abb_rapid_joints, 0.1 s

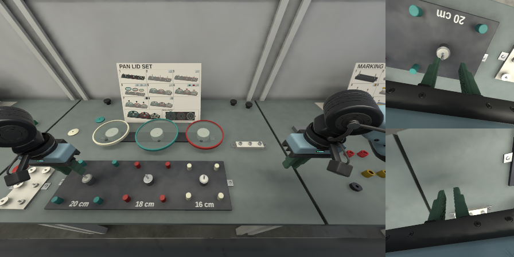R joints 114 71 -87 129 -88 92 -121, 380 -311 126, 0 0 -100, 1 100 0, 16. L joints 104 82 -84 124 87 -88 41, 376 395 91, 0 0 -100, 1 100 0, 37. Torso joints 434. Base. Head 0 46. Camera 179 -1 496, 70 0 -72, 0 -100 0
T_ROB_R: MoveAbsJ [113.6,70.7,-87.0,129.0,-88.0,92.3,-121.1], vmax, fine, tool0;
T_ROB_R: g_MoveTo 16.4;
T_ROB_L: MoveAbsJ [104.5,82.4,-84.0,124.4,87.3,-88.3,41.5], vmax, fine, tool0;
T_ROB_L: g_MoveTo 36.9;
Set_torso [434.3];
Set_base [0.0,0.0,0.0];
Set_head [-0.1,45.9];

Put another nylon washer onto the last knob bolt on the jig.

T_ROB_L: MoveAbsJ [104.6,85.3,-82.3,118.2,88.9,-89.5,32.4], vmax, fine, tool0;
Set_base [0.1,0.1,0.0];
